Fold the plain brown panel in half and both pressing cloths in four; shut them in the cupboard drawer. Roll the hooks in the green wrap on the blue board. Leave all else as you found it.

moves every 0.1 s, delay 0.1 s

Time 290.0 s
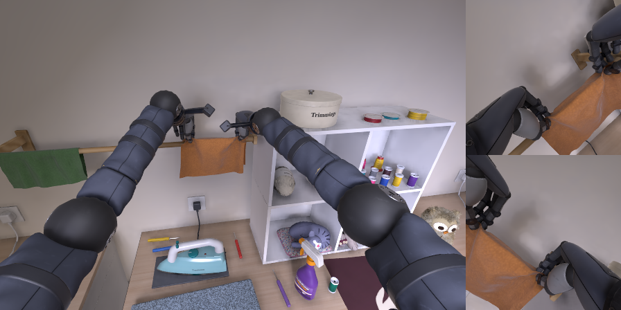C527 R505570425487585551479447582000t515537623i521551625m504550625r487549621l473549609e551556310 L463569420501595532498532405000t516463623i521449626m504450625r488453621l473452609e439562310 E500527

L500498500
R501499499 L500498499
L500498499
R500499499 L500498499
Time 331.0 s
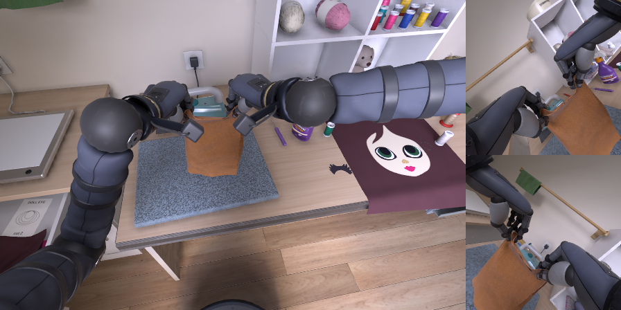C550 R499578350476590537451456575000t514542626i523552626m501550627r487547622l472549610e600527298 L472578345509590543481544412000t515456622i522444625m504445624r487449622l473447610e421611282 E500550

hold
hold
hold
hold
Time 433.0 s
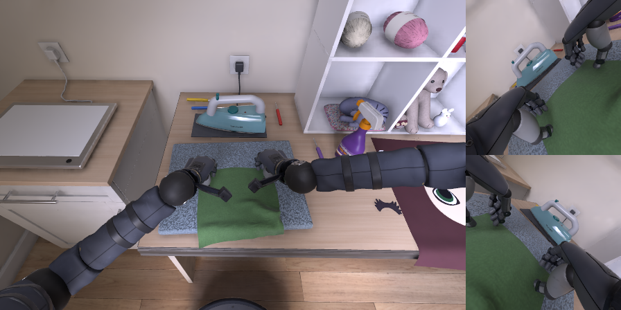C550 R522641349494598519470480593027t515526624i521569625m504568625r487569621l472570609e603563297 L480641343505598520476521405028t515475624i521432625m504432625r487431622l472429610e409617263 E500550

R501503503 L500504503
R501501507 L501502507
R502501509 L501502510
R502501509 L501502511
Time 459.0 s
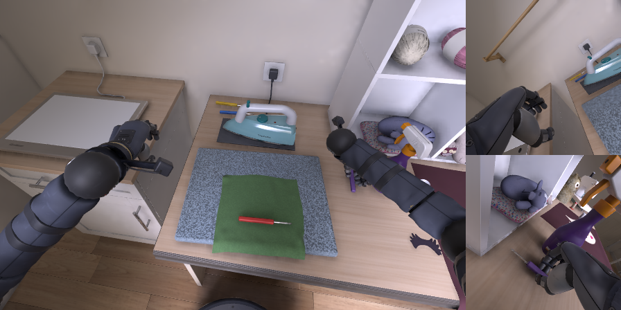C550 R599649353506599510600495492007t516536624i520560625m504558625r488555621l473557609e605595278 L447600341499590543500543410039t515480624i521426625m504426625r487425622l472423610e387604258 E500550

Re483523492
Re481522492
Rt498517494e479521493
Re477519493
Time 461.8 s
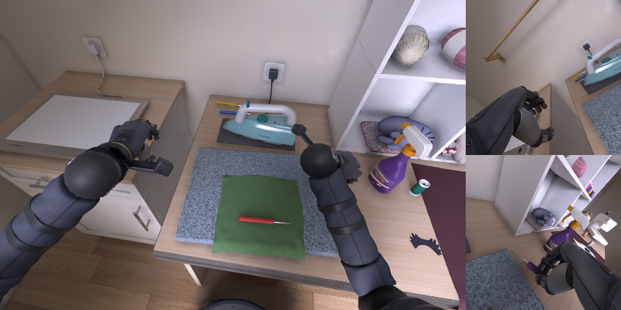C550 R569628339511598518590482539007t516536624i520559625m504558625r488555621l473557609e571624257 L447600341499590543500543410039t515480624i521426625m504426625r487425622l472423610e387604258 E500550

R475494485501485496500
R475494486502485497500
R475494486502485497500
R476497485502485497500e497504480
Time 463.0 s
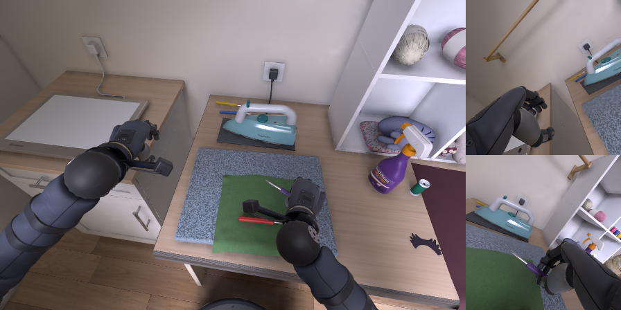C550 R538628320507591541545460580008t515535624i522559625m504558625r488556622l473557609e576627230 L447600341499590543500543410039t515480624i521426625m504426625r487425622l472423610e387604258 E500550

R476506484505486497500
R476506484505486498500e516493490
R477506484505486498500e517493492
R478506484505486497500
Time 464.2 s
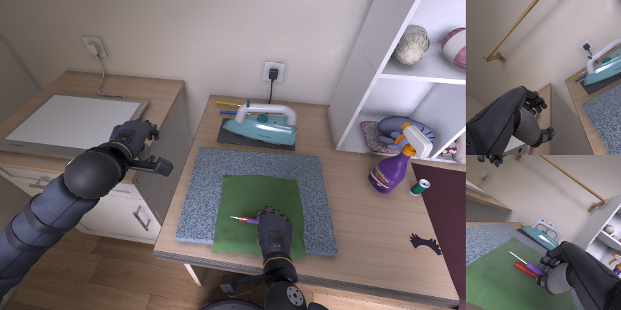C550 R517639307495583555508445583008t515535624i522559625m504558625r488556622l473557609e587622219 L447600341499590543500543410039t515480624i521426625m504426625r487425622l472423610e387604258 E500550

R500500500500499500500
hold
hold
R500501500500499500500
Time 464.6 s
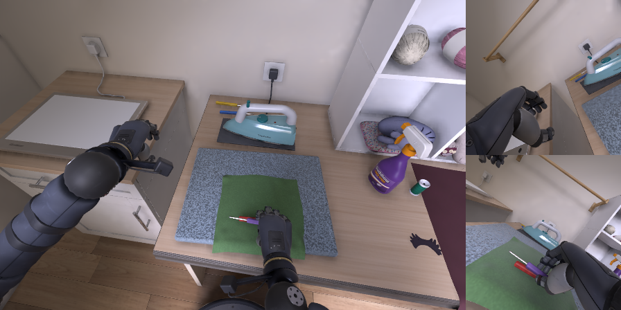C550 R517639307495583555508445583008t515535624i522559625m504558625r488556622l473557609e588622219 L447600341499590543500543410039t515480624i521426625m504426625r487425622l472423610e387604258 E500550

R500503500500498500500
R501505500500497500500t500518494i499491497
R501505500500496500500
R501504500500496500500
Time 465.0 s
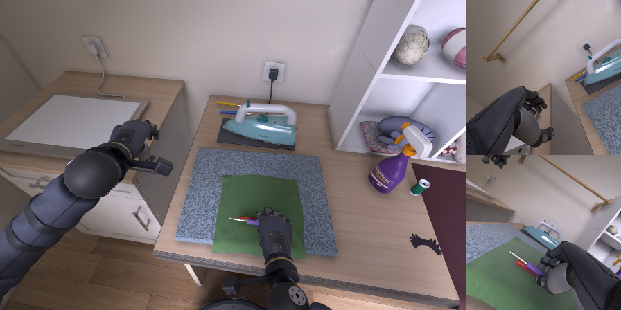C550 R517640307493583555505445584007t515535624i522559625m504558625r488556622l473557609e589621219 L447600341499590543500543410039t515480624i521426625m504426625r487425622l472423610e387604258 E500550

R500504500500497500500
hold
hold
hold
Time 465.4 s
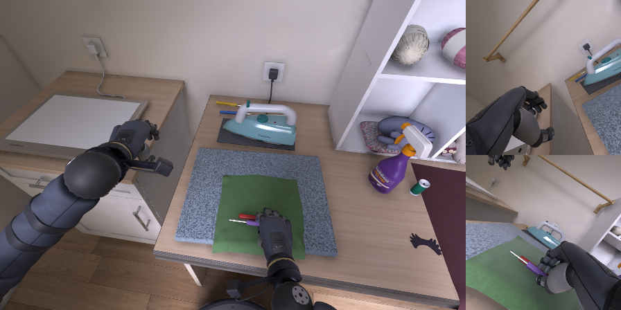C550 R517642307491583555502445584007t516535624i521559625m504558625r488556622l473557609e592620220 L447600341499590543500543410039t515480624i521426625m504426625r487425622l472423610e387604258 E500550

hold
R500499501t500509497i500495498m500497499r500499499
R500499502t500501500i500499500m500499500r500499500
R499498502t500499500i500502500m500502500r500502500l500502500
R499498502i500501500m500501500r500501500l500501500e501500505
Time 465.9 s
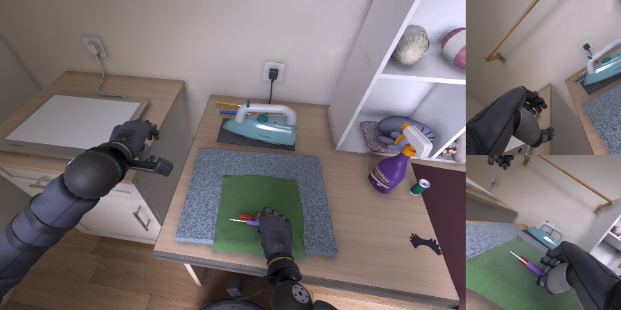C550 R517641308491583555502445584010t516534625i522560625m504558625r488556622l473557609e592620220 L447600341499590543500543410039t515480624i521426625m504426625r487425622l472423610e387604258 E500550

R499498500t500499500i500502500m500502500r500502500l500502500
Rt500501500i500499500m500500499r500501500l500501500
R499499498t499492499i500507500m500507500r500510500l500508500
R499497498t499496499i500503500m500504500r500507500
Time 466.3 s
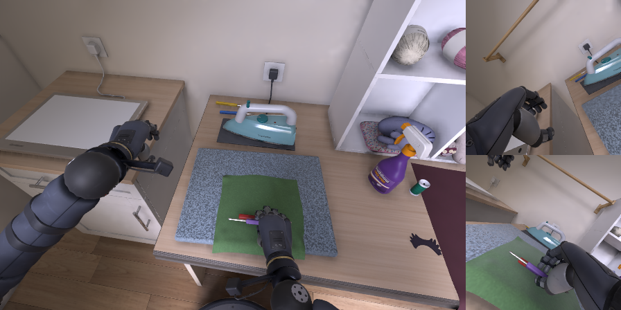C550 R517641308491583555502445584012t516533625i521561625m504560624r488558622l473559609e592620221 L447600341499590543500543410039t515480624i521426625m504426625r487425622l472423610e387604258 E500550

R500491499t499494500i500506500m500507501r500508500l500509500
R500486501t500497500r500504500l499506500
R500483502t500497500r500503500
R503483503499500500500l500502500
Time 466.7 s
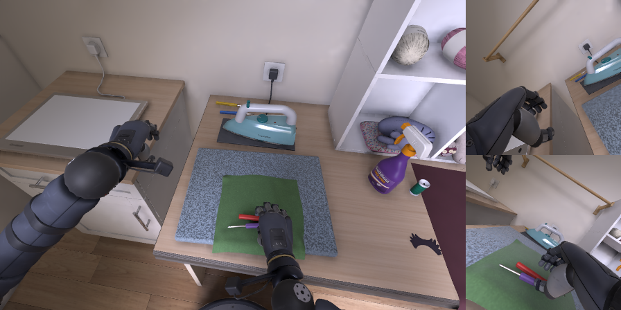C550 R516637308491583555502445584026t515527624i522568625m504567625r487568622l473569609e591620222 L447600341499590543500543410039t515480624i521426625m504426625r487425622l472423610e387604258 E500550

R515485510497501499500m500501500l500501500
R528487518495501498500e520492518
R535488522494502498500e525488522
R536488522494502498500e525486522
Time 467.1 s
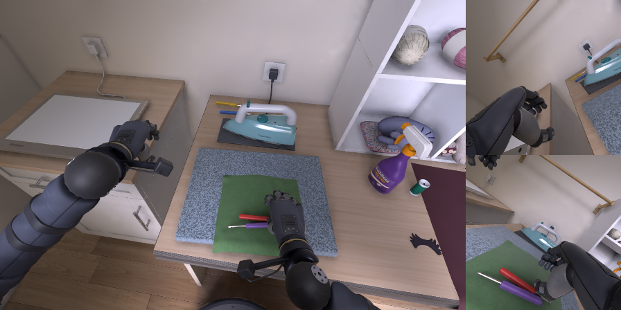C550 R525630313493586550502450586027t515525624i522568625m504568625r487569622l473571609e595619226 L447600341499590543500543410039t515480624i521426625m504426625r487425622l472423610e387604258 E500550

R534488522494502498500e524484521
R534488522494502498500e523482520
R535488522494503497500e523480519
R535489522494503497500e522479519
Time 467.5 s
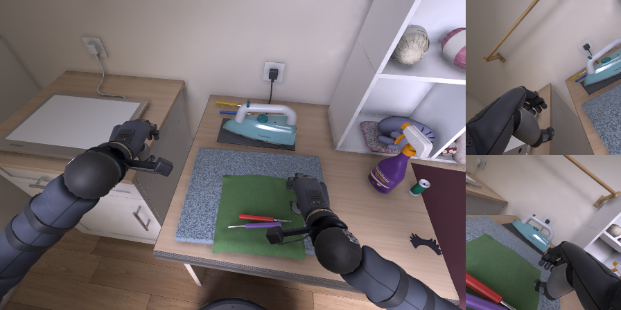C550 R540626322497591542503458591028t515525624i522568625m504568625r487569622l473571609e606612235 L447600341499590543500543410039t515480624i521426625m504426625r487425622l472423610e387604258 E500550

R535489522494502498500
R533489520494502498500
R520492513
R507497505
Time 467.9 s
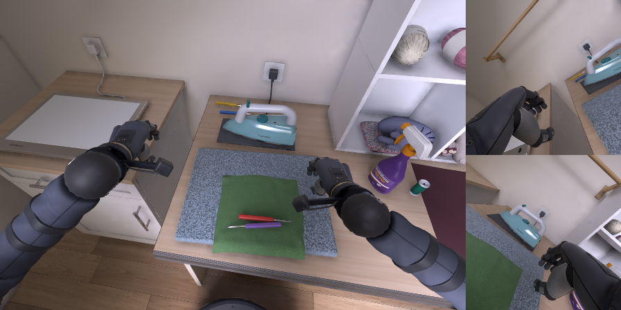C550 R554621330501594534505465594028t515525624i522568625m504568625r487569622l473571609e615603242 L447600341499590543500543410039t515480624i521426625m504426625r487425622l472423610e387604258 E500550

hold
hold
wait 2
B500500498
B500500491
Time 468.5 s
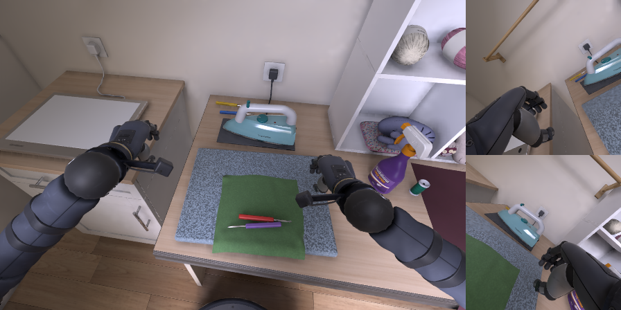C550 R555621331502594534505466594028t515525624i522568625m504568625r487569622l473571609e616602243 L447600341499590543500543410039t515480624i521426625m504426625r487425622l472423610e387604258 E500550

B500500480
R501500499 L501500500 B500500468
B500500459
B500500450
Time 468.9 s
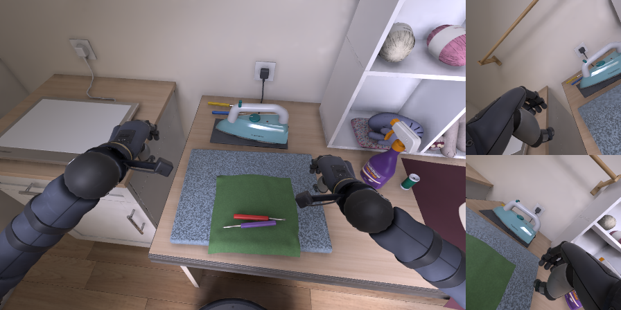C550 R555621331502594534505466594028t515525624i522568625m504568625r487569622l473571609e616602243 L448600341499590543500543410039t515480624i521426625m504426625r487425622l472423610e388604258 E500550

L501500500 B500500442
R501500500 B500500435
R501500500500501500500 B499500430
L501499500 B499500425
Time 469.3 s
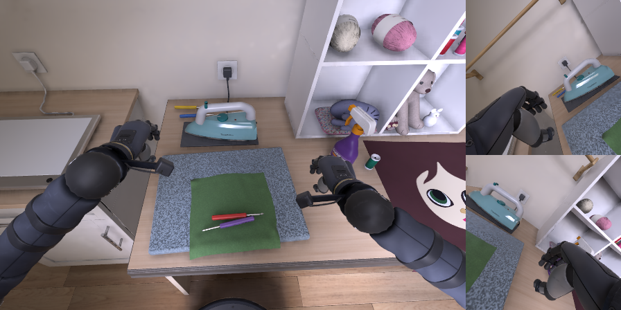C550 R555621331502594534505466594028t515525624i522568625m504568625r487569622l473571609e616601242 L448600341499590543500543410039t515480624i521426625m504426625r487425622l472423610e388604258 E500550

R500500499 B499500421
B500500419
B500500419
B500500420
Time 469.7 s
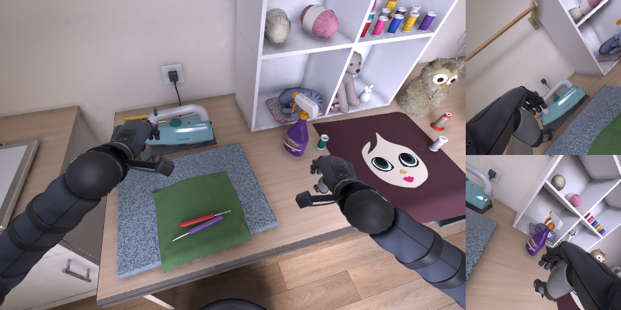C550 R555621331502594534506466594028t515525624i522568625m504568625r487569622l473571609e617602239 L448600341499590543500543410039t515480624i521426625m504426625r487425622l472423610e389605262 E500550

L500500500 B499500422
B499500426
B499500431
B499500437
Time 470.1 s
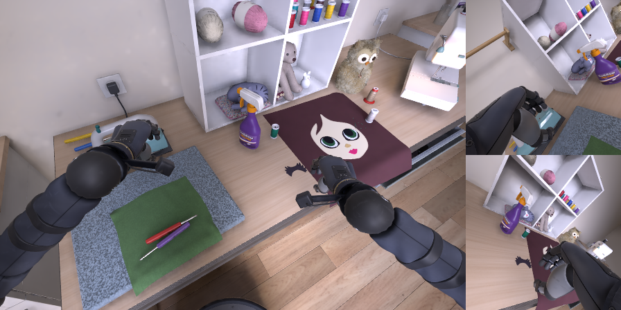C550 R555621331502594534506466594028t515525624i522568625m504568625r487569622l473571609e616602242 L448600341499591542500542409039t515480624i521426625m504426625r487425622l472423610e388605259 E500550

L499500500 B499500445
B500500453
B500500462
R499500500 L499500500 B500500472
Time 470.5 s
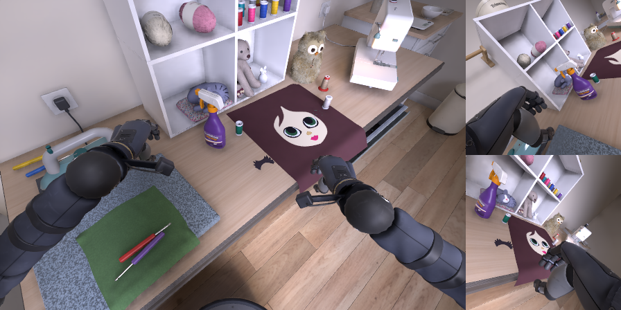C550 R555621331502594534506466594028t515525624i522568625m504568625r487569622l473571609e616602242 L448600341499590543500543410039t515480624i521426625m504426625r487425622l472423610e388604259 E500550

B499500483
R498499501500499500500 L498500499
hold
hold
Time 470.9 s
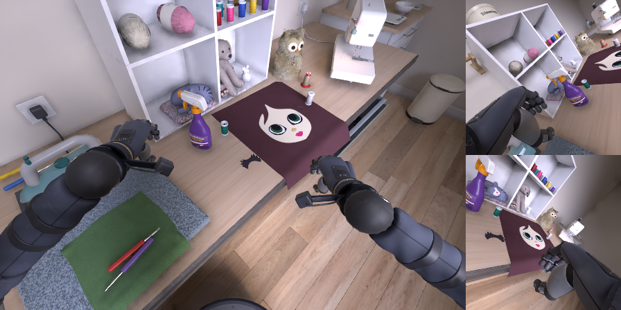C550 R555621331502594534505466594028t515525624i522568625m504568625r487569622l473571609e616602243 L447600341499591543499543409039t515480624i521426625m504426625r487425622l472423610e387604258 E500550

hold
hold
hold
L482499498499497499500t500503500i500498500m500498500r500498500l500498500
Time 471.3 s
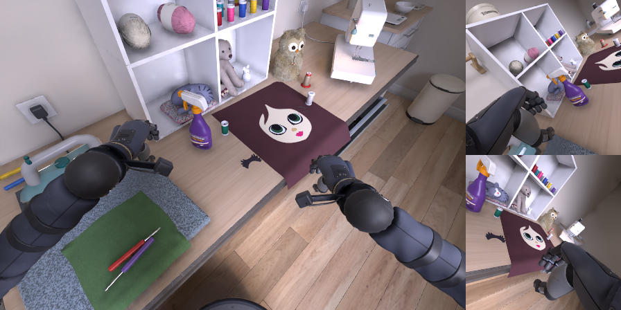C550 R555621331501594534505466594028t515525624i522568625m504568625r487569622l473571609e616602243 L447600341499590543500543410039t515480624i521426625m504426625r487425622l472423610e387604258 E500550

L463498497497494498500t500504500i500496500m500496500r500496500l500496500
L455497497496493498500t500504500i500496500
L455496497497493498500t500503500i500497500m500497500r500497500l500497500
L456497497497493498500t500504500i500497500m500497500r500497500l500497500
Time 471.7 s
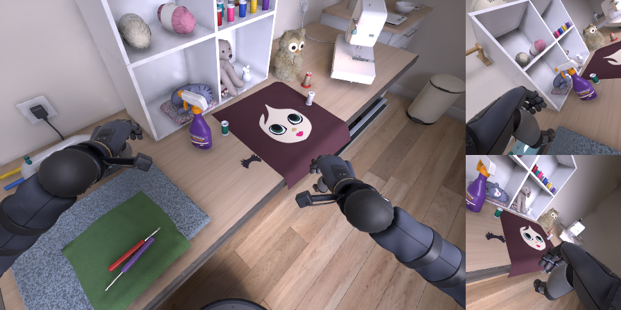C550 R555621331501594534505466594028t515525624i522568625m504568625r487569622l473571609e616602243 L435599340498592539507539408046t515484624i521422625m504422625r487422622l472420610e380599252 E500550

L457497496496493498500i500497500m500497500r500497500l500497500
L457497496496493498500t500504500i500496500m500496500r500496500l500497500e479473476
L456497497497493498500t500503500l500497500
L455497497497493498500t500504500i500496500m500496500r500496500l500497500
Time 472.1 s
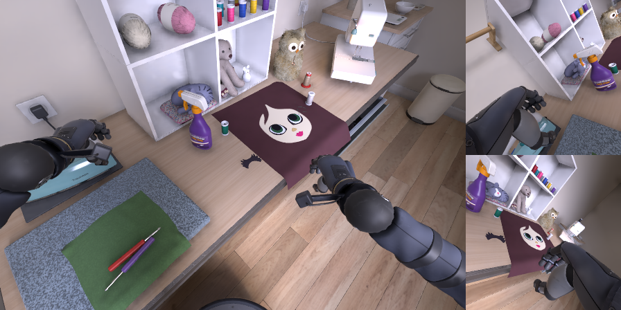C550 R555621331501594534505466594028t515525624i522568625m504568625r487569622l473571609e616602243 L416598338498594534517534408054t515487624i521419625m504419625r487418622l472416610e370588241 E500550

L456497497497493498500l500497500
L457497497496493499500t501504500i500496500m501496500r500496500
L456497497496493499500t501504500i500497500l500498499
L456497496497493498500t500504500i500496500m500496500r500496500l500497499
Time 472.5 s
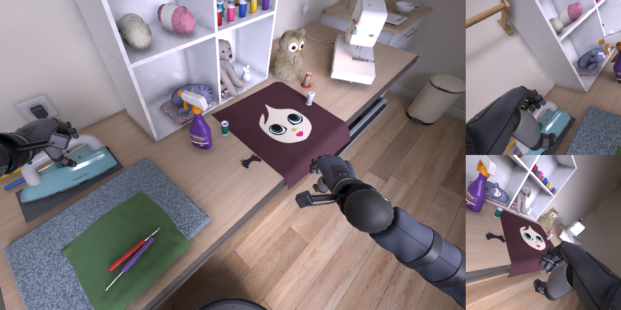C550 R555621331501594534505466594028t515525624i522568625m504568625r487569622l473571609e616602243 L397597337498596529528529408062t515492624i521415625m504414625r487414622l472411609e366581233 E500550

L456498497497493498500t500504500i500497500m500497500
L456502499497493498500i500497500m500497500r500497500l500496499
L457505501497493498500t500503500i500497500m500497500r500497500l500497499
L458507502498492498500
